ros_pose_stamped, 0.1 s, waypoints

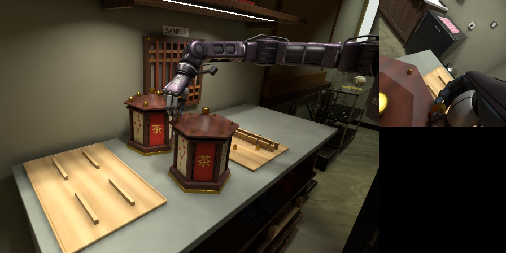R 639 -132 225, 0 0 -100, 55 84 0, 11, tips 13 29 104, 20 53 105, 5 52 105, -9 35 47, -18 35 43. Base. Camera 619 519 446, -3 -93 -37, -100 1 6
pose: {position: {x: 0.6386, y: -0.1317, z: 0.2248}, orientation: {x: -0.285, y: -0.959, z: 0.001, w: 0.001}}
gripper: {position: 0.0107}
thumb: {thumb_x: 0.0128, thumb_y: 0.0290, thumb_z: 0.1042}
index: {index_x: 0.0195, index_y: 0.0526, index_z: 0.1048}
middle: {middle_x: 0.0047, middle_y: 0.0521, middle_z: 0.1052}
ring: {ring_x: -0.0086, ring_y: 0.0350, ring_z: 0.0469}
little: {little_x: -0.0183, little_y: 0.0349, little_z: 0.0429}
base: {forward: 0.0000, left: 0.0000, turn_left: 0.000}

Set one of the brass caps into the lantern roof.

pose: {position: {x: 0.6386, y: -0.1337, z: 0.2228}, orientation: {x: -0.285, y: -0.959, z: 0.001, w: 0.001}}
gripper: {position: 0.0000}
thumb: {thumb_x: 0.0138, thumb_y: 0.0398, thumb_z: 0.1009}
index: {index_x: 0.0188, index_y: 0.0484, index_z: 0.1041}
middle: {middle_x: 0.0046, middle_y: 0.0459, middle_z: 0.1023}
ring: {ring_x: -0.0079, ring_y: 0.0343, ring_z: 0.0475}
little: {little_x: -0.0177, little_y: 0.0340, little_z: 0.0438}
base: {forward: 0.0003, left: 0.0003, turn_left: 0.000}
